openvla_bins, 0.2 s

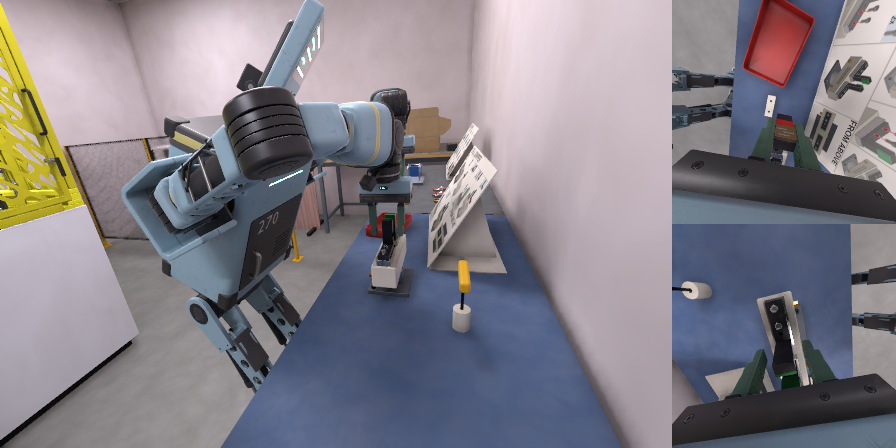R 120 14 704, 10 93 35, -94 -2 34, 50. L 181 -140 915, 10 93 35, 94 2 -33, 24. Base. Camera 430, -10 -93 -35

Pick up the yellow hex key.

126 110 120 127 121 126 115 128 128 128 128 128 128 0 128 128 128
